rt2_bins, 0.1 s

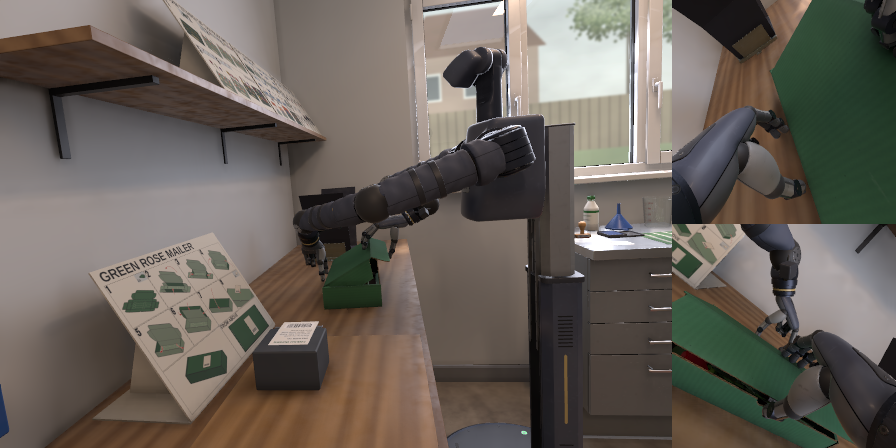R 399 -78 133, 39 2 -92, 92 6 39, 72, tips 15 4 126, 21 92 126, 4 91 125, -12 88 122, -27 90 109. L 586 -63 64, -10 0 -99, -12 99 1, 70, tips 15 -4 125, 24 -89 125, 6 -89 125, -9 -40 66, -22 -39 59. Base. Camera 340 1214 393, 15 -98 -13, -99 -14 -8

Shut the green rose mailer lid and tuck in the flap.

0 131 124 128 128 139 128 66 128 128 128 128 128 128 128 128 128 128 128 128 128 128 128 127 127 128 128 128 128 68 128 128 128 128 128 128 128 128 128 128 128 128 128 128 128 128 128 128
